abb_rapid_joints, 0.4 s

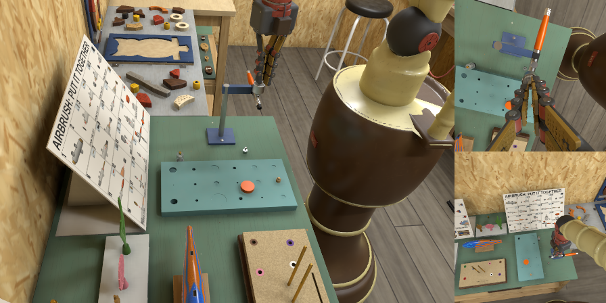R joints -12 -7 21 117 0 48 -97, 432 88 244, 0 0 -100, -94 -34 0, 4. Torso joints 256. Base. Camera 634 854 713, -13 -72 -68, -99 9 10
MoveAbsJ [-12.4,-6.7,21.2,117.0,-0.2,48.4,-97.1], vmax, fine, tool0;
g_MoveTo 4.2;
Set_torso [256.3];
Set_base [0.0,0.0,0.0];

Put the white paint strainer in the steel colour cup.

MoveAbsJ [-12.3,-6.3,21.9,117.2,-0.2,47.1,-97.2], vmax, fine, tool0;
g_MoveTo 0.2;
